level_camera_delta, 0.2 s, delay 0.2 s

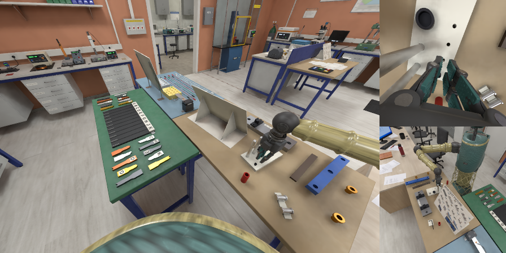R 379 548 391, 0 100 0, 47 0 -88, 13. Base. Camera 618, 0 65 76, 100 0 0

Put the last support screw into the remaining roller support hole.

R473518487500501500509 B500500500
